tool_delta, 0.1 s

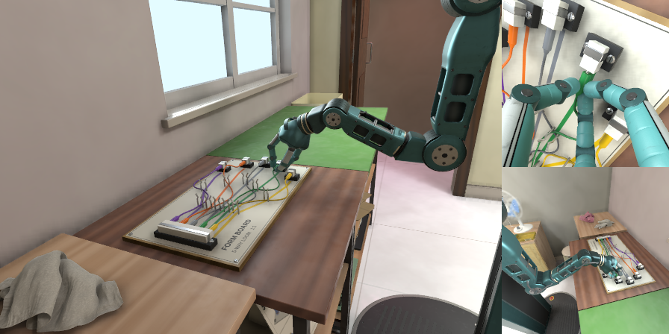R 61 357 893, -42 88 21, 73 47 -50, 5, tips 0 -16 152, 6 3 151, -8 5 152. Base. Camera 400, -2 37 93, 100 7 0

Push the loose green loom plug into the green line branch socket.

R509499501500502500495t500509496i491495494m513493493 B500500500
